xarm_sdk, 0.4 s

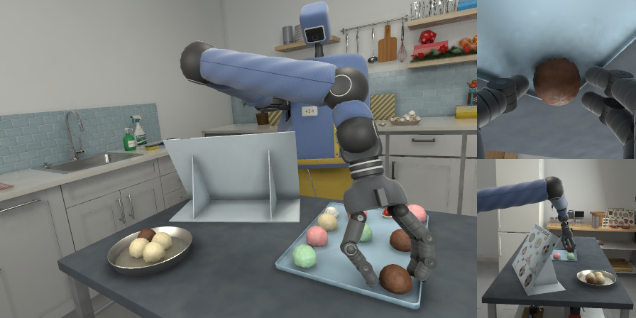R 905 96 36, 32 19 -93, -20 97 13, 58, tips 0 -41 176, 15 40 178, -15 40 178. Camera 1425 -34 371, -94 -26 -20, -25 96 -9
arm.set_servo_cartesian([905.4, 95.8, 35.8, 172.0, 20.2, -171.3])
arm.set_gripper_position(326)
arm.move_thumb(0.0, -41.3, 176.3)
arm.move_index(15.2, 39.6, 178.3)
arm.move_middle(-15.2, 39.8, 177.7)

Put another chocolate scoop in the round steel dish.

arm.set_servo_cartesian([905.0, 95.1, 31.7, 172.0, 20.2, -171.3])
arm.set_gripper_position(186)
arm.move_thumb(0.0, -27.8, 176.5)
arm.move_index(15.2, 26.1, 178.3)
arm.move_middle(-15.2, 26.6, 177.9)
